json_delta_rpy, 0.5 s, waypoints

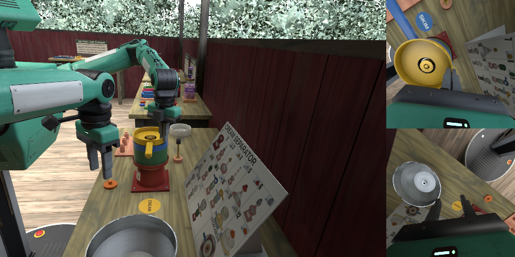R 388 -274 220, 0 0 -100, -70 71 0, 48. L 549 -34 200, 0 0 -100, 82 -58 0, 2. Base. Camera 532 -791 537, 15 92 -37, 99 -13 6

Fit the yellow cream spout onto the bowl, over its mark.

{"right": {"position": {"x": -0.1, "y": 0.1, "z": 0.1}}, "left": {"position": {"x": -0.2, "y": -0.2, "z": -4.3}, "rotation": {"roll": 0.0, "pitch": 0.2, "yaw": 0.1}, "grip": 0.04}}
